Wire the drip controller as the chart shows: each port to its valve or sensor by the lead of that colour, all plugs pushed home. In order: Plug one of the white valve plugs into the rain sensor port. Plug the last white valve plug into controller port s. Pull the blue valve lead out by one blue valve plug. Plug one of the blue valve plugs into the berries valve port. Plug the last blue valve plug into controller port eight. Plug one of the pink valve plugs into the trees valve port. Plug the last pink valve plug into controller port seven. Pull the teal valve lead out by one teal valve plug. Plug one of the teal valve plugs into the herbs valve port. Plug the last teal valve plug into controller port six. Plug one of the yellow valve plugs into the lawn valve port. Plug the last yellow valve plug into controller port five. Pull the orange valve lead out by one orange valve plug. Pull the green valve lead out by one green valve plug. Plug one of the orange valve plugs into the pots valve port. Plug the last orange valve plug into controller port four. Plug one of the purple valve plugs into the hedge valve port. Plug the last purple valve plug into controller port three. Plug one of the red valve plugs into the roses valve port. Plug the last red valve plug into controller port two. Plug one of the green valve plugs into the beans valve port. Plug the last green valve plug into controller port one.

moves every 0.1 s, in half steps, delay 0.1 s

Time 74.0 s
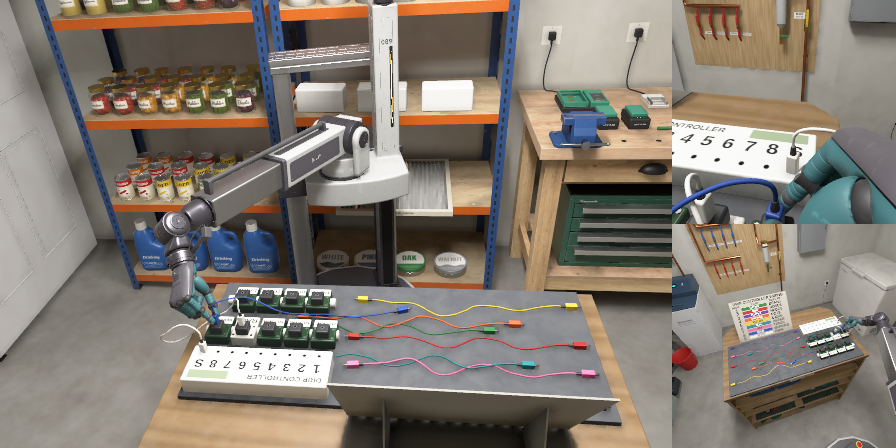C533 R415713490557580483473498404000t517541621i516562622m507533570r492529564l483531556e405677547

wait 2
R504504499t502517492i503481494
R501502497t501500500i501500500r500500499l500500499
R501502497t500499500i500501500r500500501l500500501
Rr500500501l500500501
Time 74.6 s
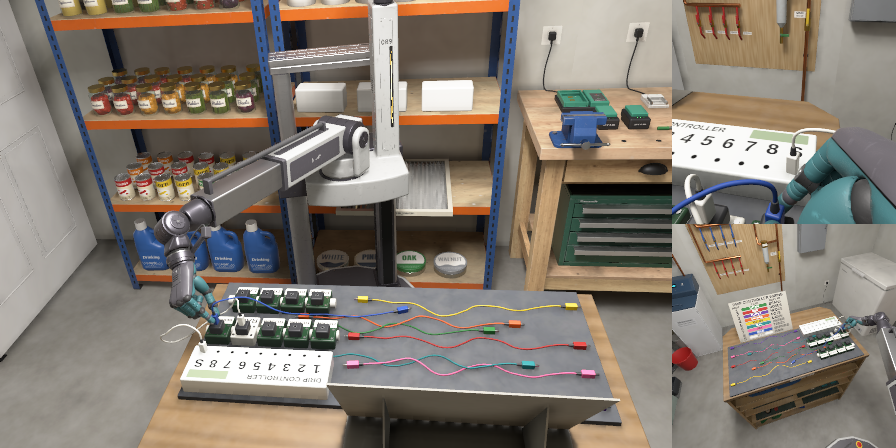C533 R415713490557580483473499404000t517539621i516563622m507533570r492529564l483531556e405676547

Rt500500499i499500500r499500500l500500501
R501500496t500499499i499500500r500500499
Rt500495500i499504501m500500501r500501500
R500500494t499490500i499505500m500502505r500500503l500501504
Rt499490500i500504500m500501510r499501510l500500506
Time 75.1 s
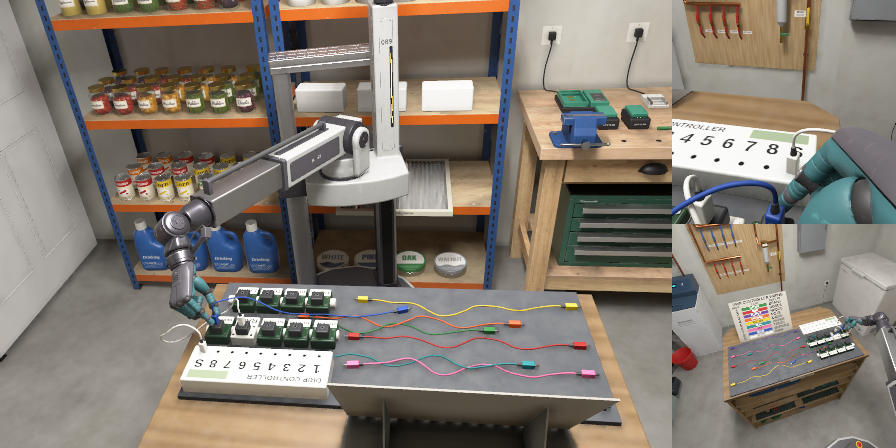C533 R415713490557580483473499404000t516536621i515565623m507533570r492529564l482531556e405676547

R499500498t499494501i500501500m500502512r499501509l500501510
R500500500i500498500l500500506
Rm500501503r500502505l500501506
R500498500t500502500i499500500m499502505r500501504l500501506
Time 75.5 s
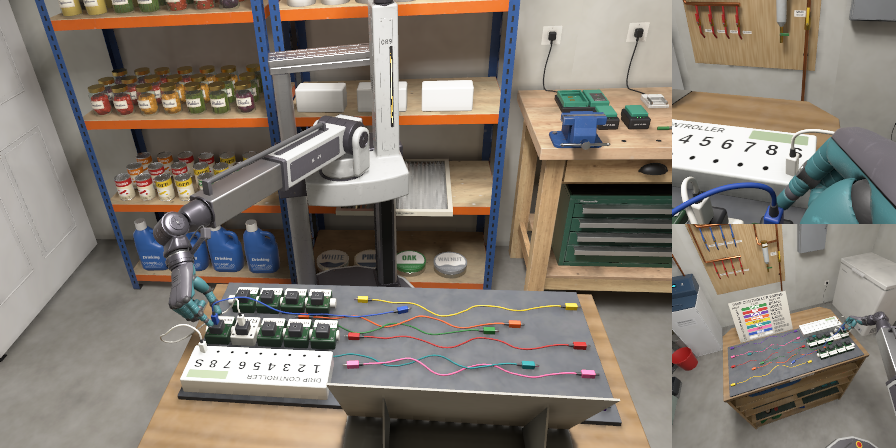C533 R415713490557580483473499404009t515528622i515568623m507535582r491530574l482531565e405676546

R494484502t500501500i500499500l500501505
R491464503t500507498i501494499m500501503r500500501l500500502
R498434507t499501500i500498500m500500501l500500501
R514416510
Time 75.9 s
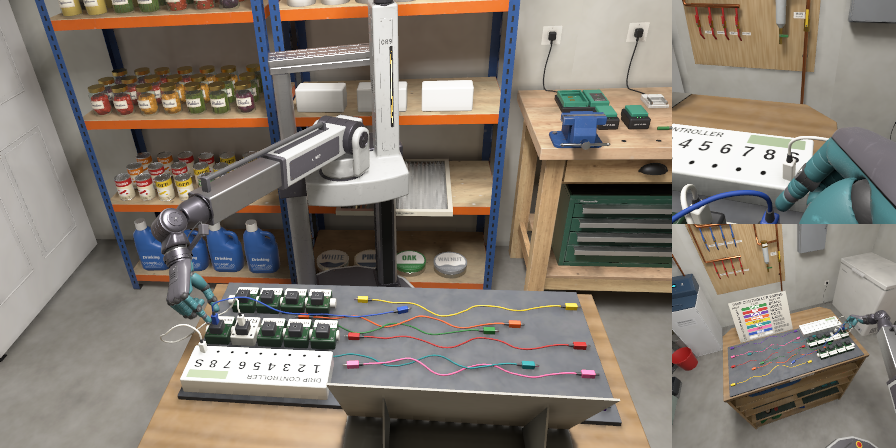C533 R414709490557580483473499404007t515530622i515566623m506536586r491531578l482532570e404673547

R549426512500498500500t500498501
R582448511500494500500
R603470508500490500500
R606480506500486500500
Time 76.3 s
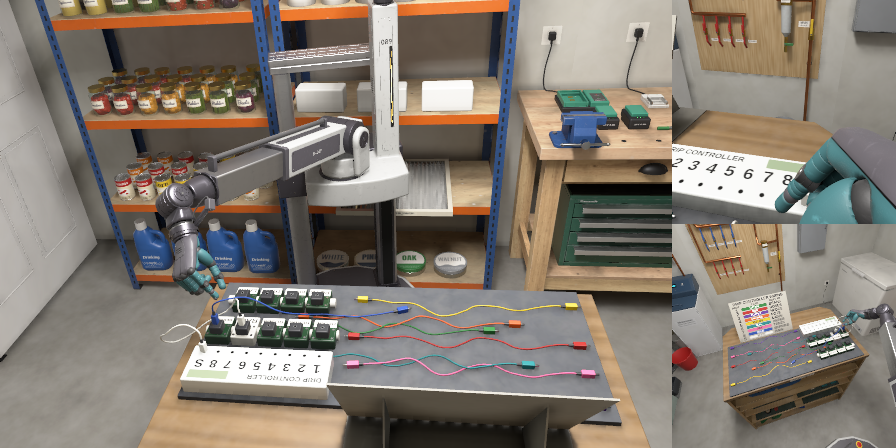C533 R423694493557581484475499403006t515530622i515566623m506536587r491531578l482532570e412661549

R608490506502484499500
R610494505502486499500
R610498505500486500500
R610500505500486500500
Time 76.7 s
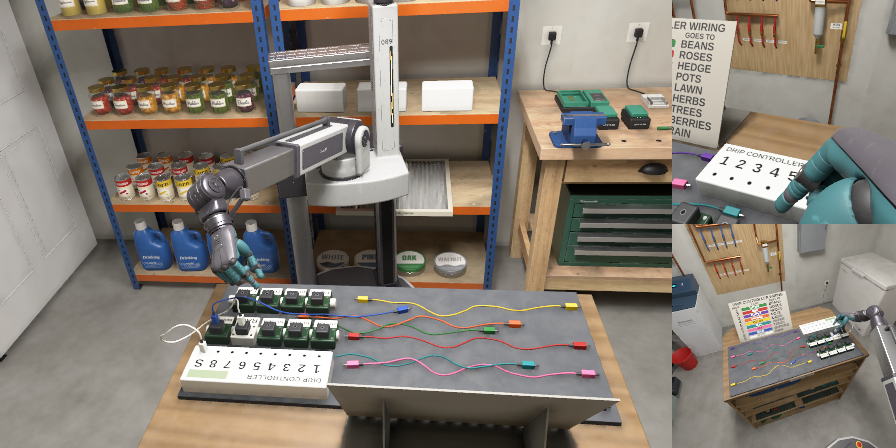C533 R443692494558581490483499401006t515530622i515566623m506536587r491531578l482532570e429658549

R608502506500486500500
R608504506500486500500
R608508506500486500500
R608512506502486499500
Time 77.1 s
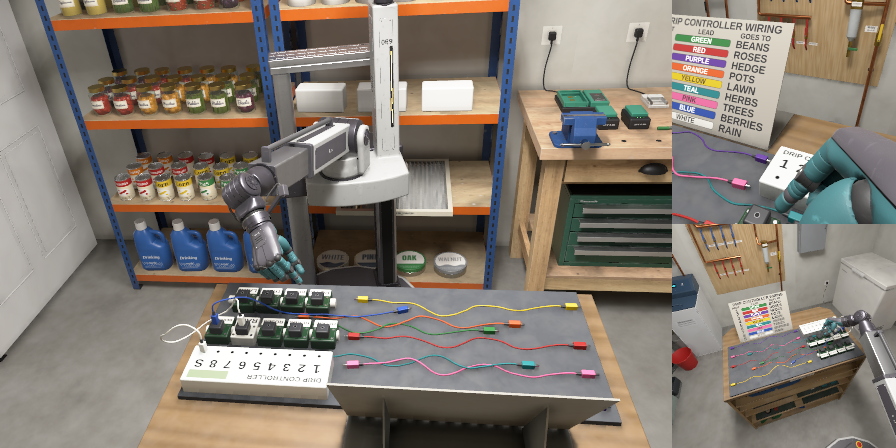C533 R469692497558581496494499400006t515530622i515566623m506536587r491531578l482532570e447658550

R606518506502486499500
R605526507500486500500
R600536507500486500500
R596546508500486500500
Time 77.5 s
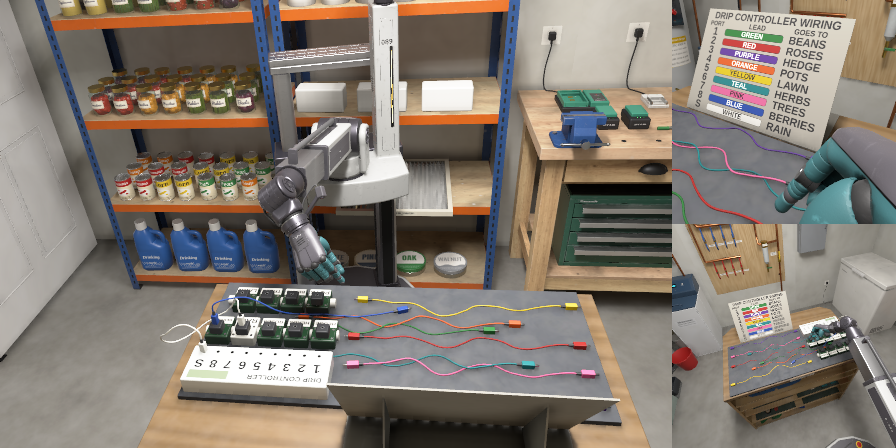C533 R489695498558582502503500400006t515530622i515566623m506536587r491531578l482532570e464662549

R586562508502486499500
R575574509502486499500
R560578506500486500500
R545576507500486500500
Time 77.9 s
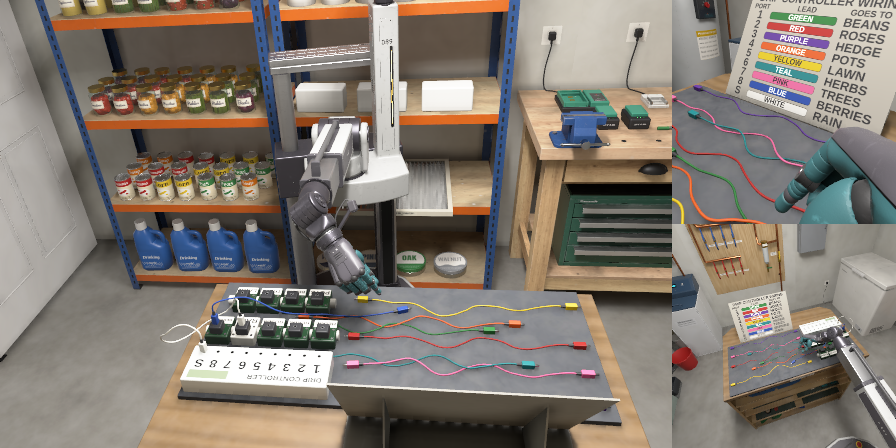C533 R510708501557582509515500401006t515530622i515566623m506536587r491531578l482532570e477672548

R529560504500488500500
R518540502500492500500
R507520502501496502500
hold
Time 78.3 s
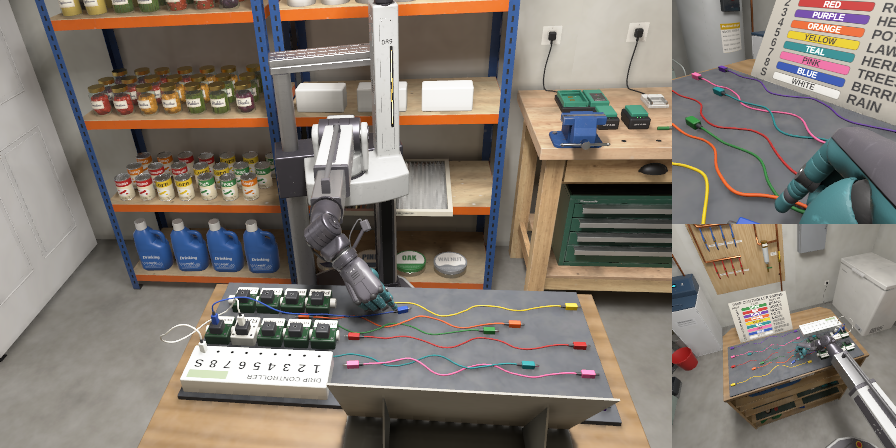C533 R518721502556582513523500403006t515530622i515566623m506536587r491531578l482532570e482683547

hold
hold
R499500498
hold
R497500499
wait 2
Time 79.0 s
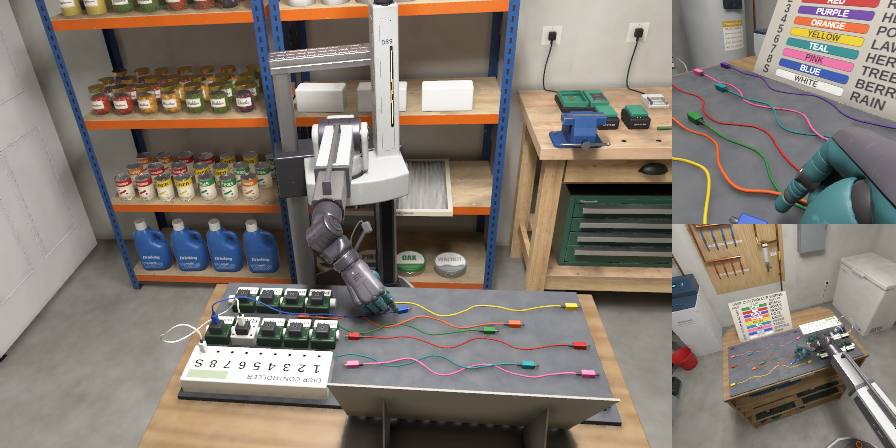C533 R518722503555582514524501403006t515530622i515566623m506536587r491531578l482532570e482683547

hold
R504502501
R511506500
R515510501
R515512501
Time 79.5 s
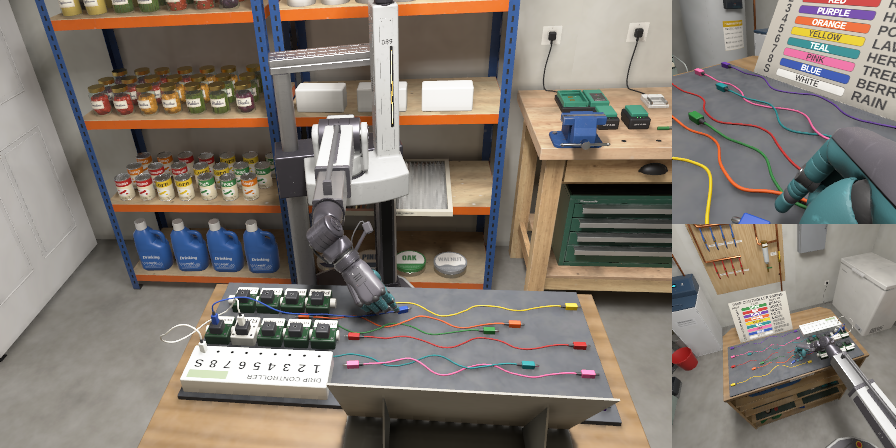C533 R519722503555582514524501403006t515530622i515566623m506536587r491531578l482532570e483683547

R513514502499502498500
R511518502
R507516502
R504510499
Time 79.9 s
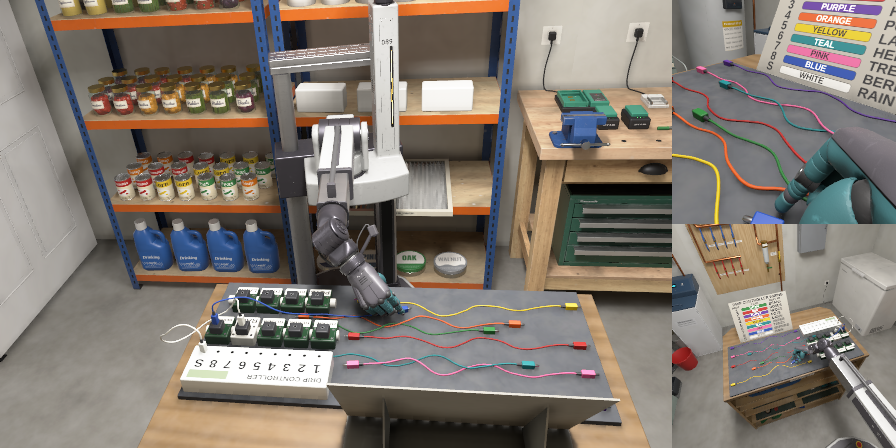C533 R522725503556582513523500403006t515530622i515566623m506536587r491531578l482532570e486686548

hold
hold
Rt500503500i500498500
Rt500506500i501495499
hold
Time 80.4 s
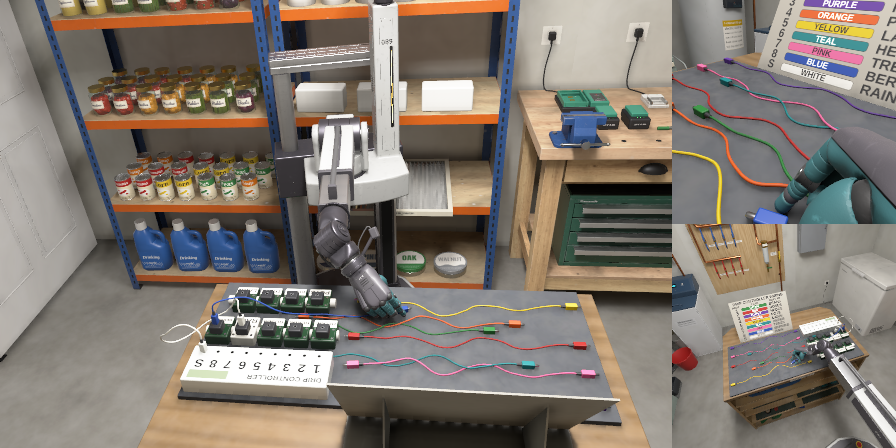C533 R523726503556582513523500403006t515530622i515565623m506536587r491531578l482532570e486687548

Rt499506500
Rt499505499i499502500
Rt499505500i499504501
Rt499506499
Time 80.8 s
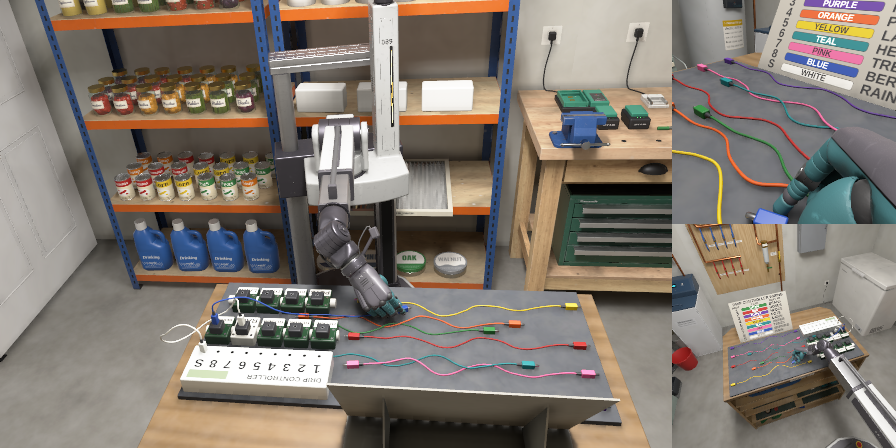C533 R523726503556582513523500403000t516534623i516562622m506536587r491531578l482532570e486687548

R499502498t499506499
Rt499507499i500498500
Ri501496499
Rt499503499i501495499
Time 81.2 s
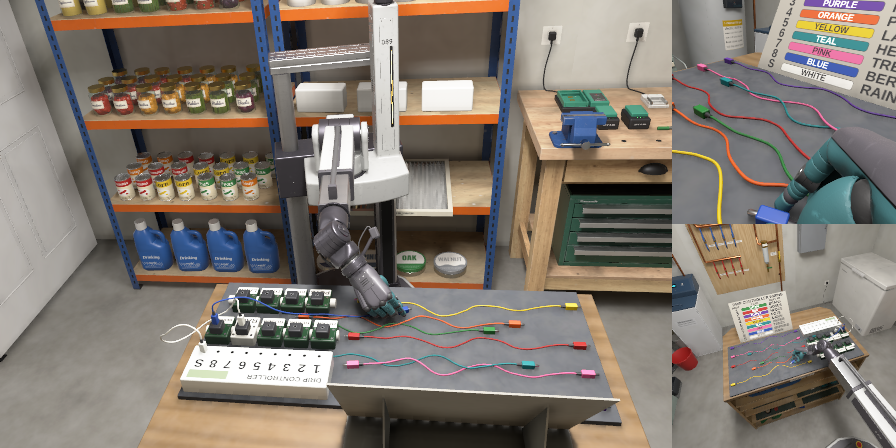C533 R523726503556582513523500403000t516538623i515565623m506536587r491531578l482532570e486687548

Rt500513494i502488497m500499498r500500498l501500499
Rt502526486i504475492m500498496r500499496l501500497
Rt504536478i506465485m500498496l502499496
Rt503528485i505472490m500498496r500499496l502499496
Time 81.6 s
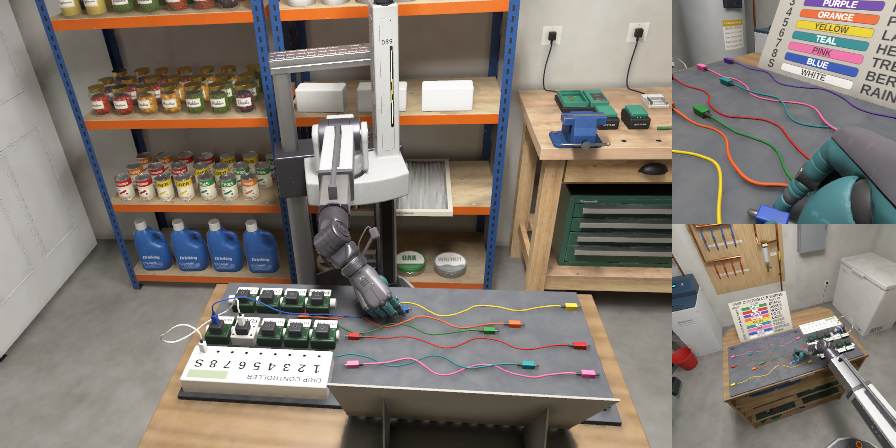C533 R523727503556582513523500403000t516540622i516562622m506536585r491531576l482532568e486687548

Rt501518491i503481494m501498496r500499496l502500496
Rt501515493i502484496m501498496r500499496l501499496
Rm500498496r500499496l501499496
Rm500498496r500499496l500499496
hold
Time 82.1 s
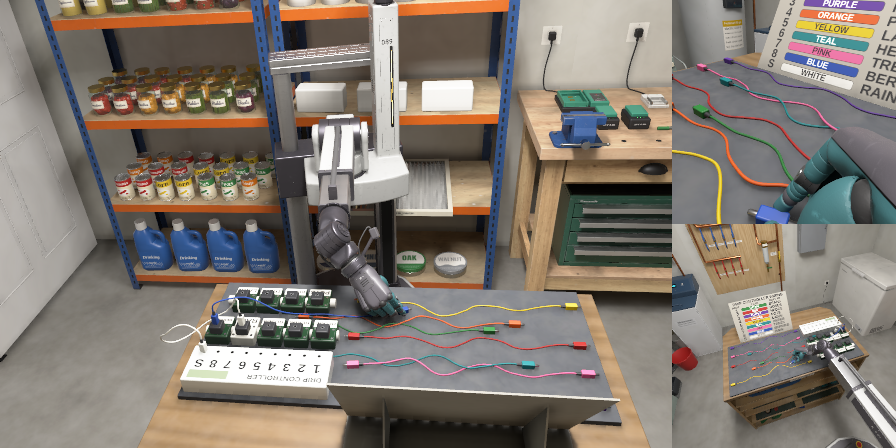C533 R523727503556582513523500403000t516540622i516562622m507534582r492529572l484530562e486687548

R497494499t501517493i502486496m500499496r500499496l500500498
R492478501m500499496r500499496l500501498
R485454501501502502500
R478424504501502508500i502484496m501499496r500500496l500501499
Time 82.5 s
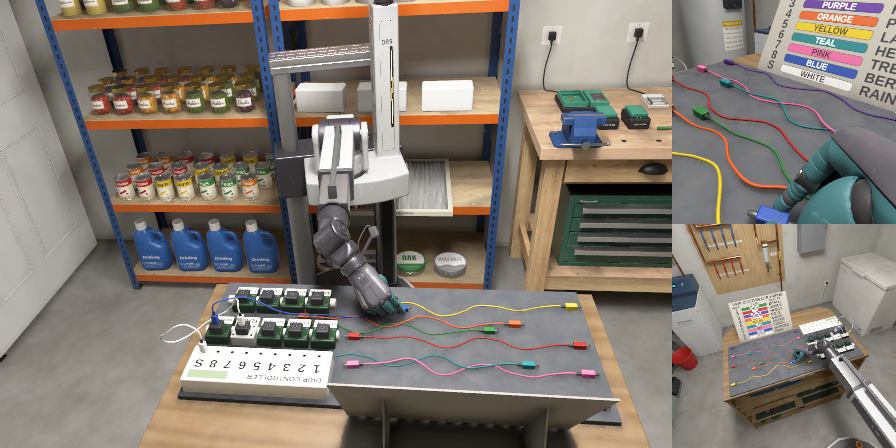C533 R522725503556582513523500403000t516540622i516562622m506533579r492528568l483530558e486686548

R474404503500502513500t502517492i503483495m501499496
R472394504502504516500t502521490i504478493m501499496
R472394504501506521500t503524487i505475491m500499496r500501497
R469394503502506523500t503527485i504471489m500499496
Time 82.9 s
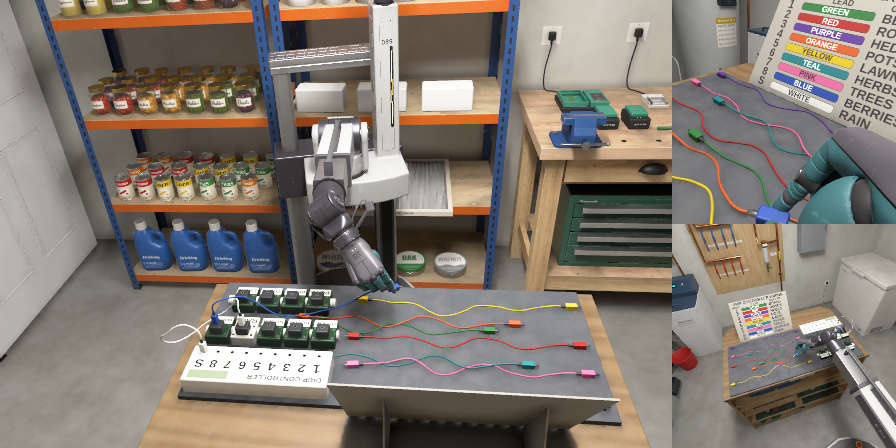C533 R518709504551585512521502402000t516540622i516563622m507533576r492528565l483531557e484668549

R465396504502504523500t504530482i506469487
R459400504502504523500t505533480i507465485m500500497
R451404507502506523500i506465484
R445408507502506523500m500501498
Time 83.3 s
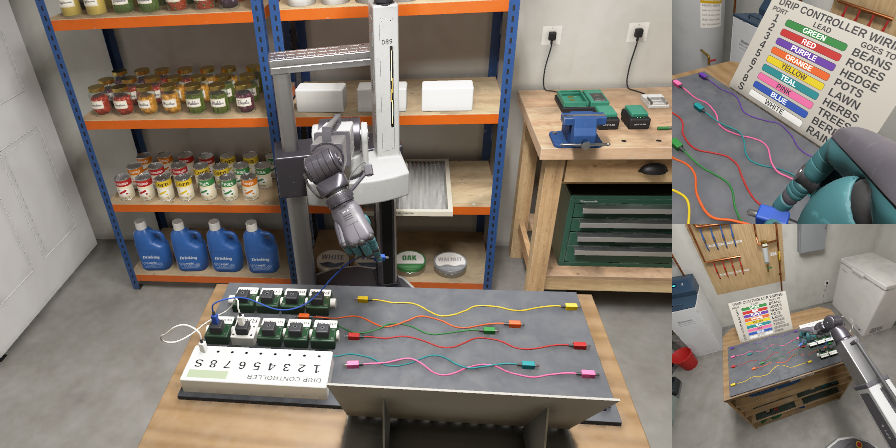C533 R509684505535593511516506401000t516541621i516562622m507532572r492529564l483531557e485645550

R439412507502504523500
R430418506502504523500
R424424506502506523500
R418432508502506523500
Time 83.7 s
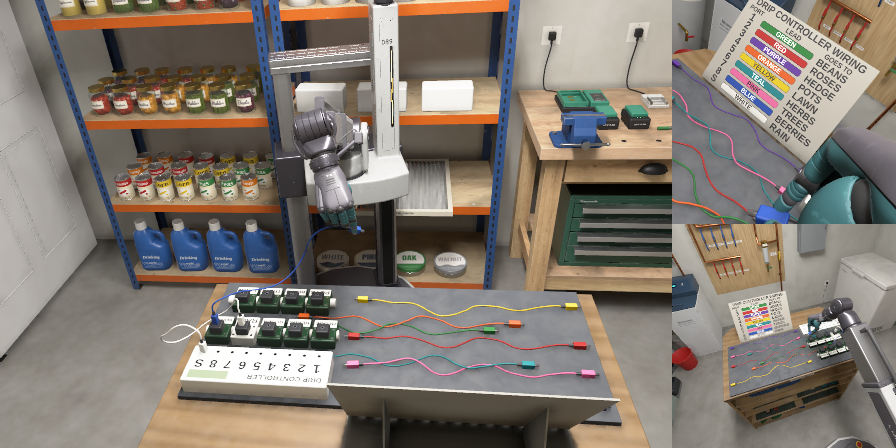C533 R496666507520598510510508401000t516541621i516562622m507533570r492529564l483531557e481626551

R412440510502506523500
R409450512502504523500
R404456511502504525500
R402464510501506525500
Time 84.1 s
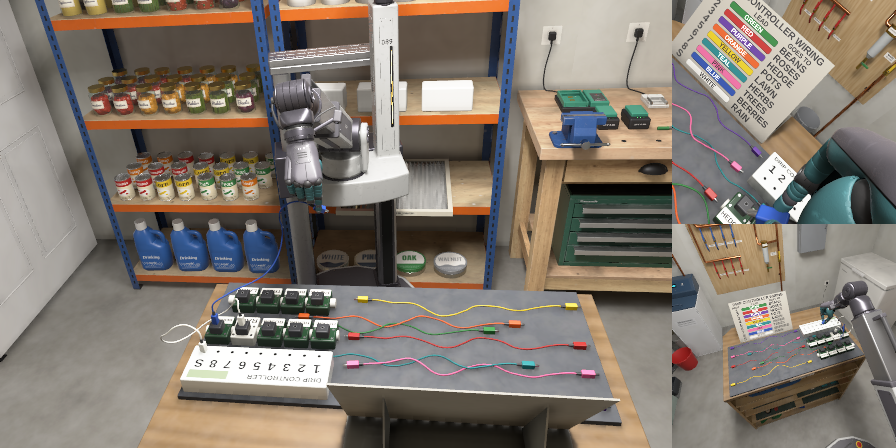C533 R477653509505599510505510401000t516541621i516562622m507533570r492529564l483531557e473613553

R400468510500506523500
R398474511502504523500
R397476509502504525500
R397478509502506525500
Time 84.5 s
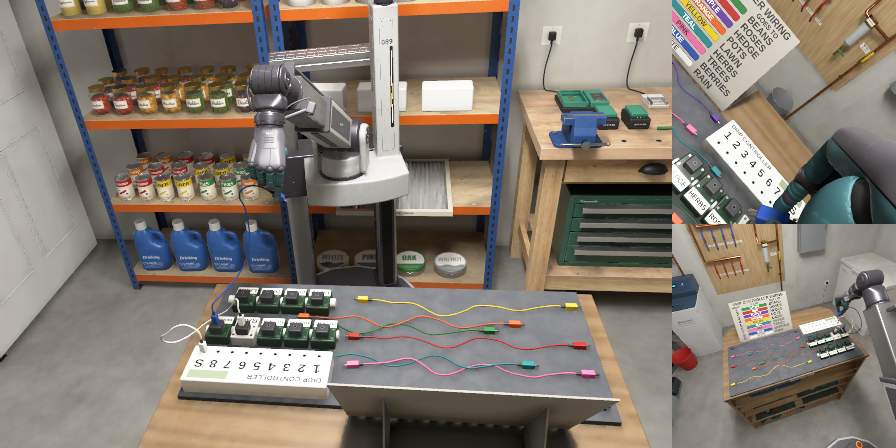C533 R456645512489599511499511401000t516541621i516562622m507533570r492529564l483531557e463606555

R397482509501506525500
R395486508501506525500
R394490506502506523500
R393496504502506523500
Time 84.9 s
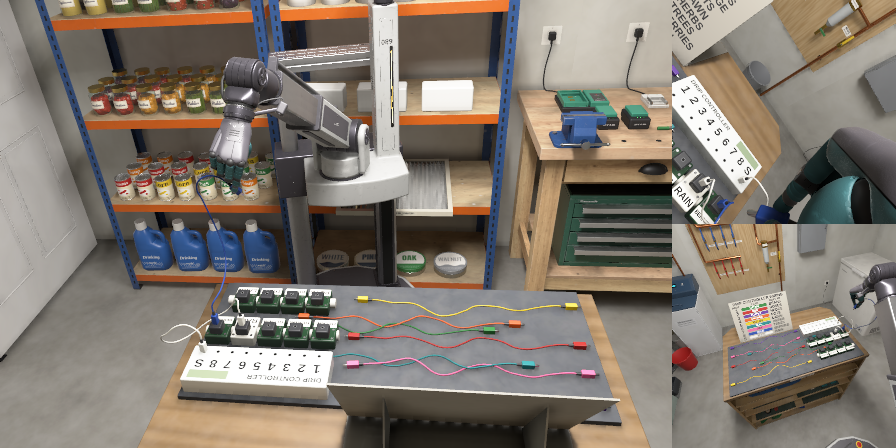C533 R434641514472595512493510401000t516541621i516562622m507533570r492529564l483531557e452603556

R395502504501504525500
R395508504501504525500
R396516499501506525500
R397526492501506525500
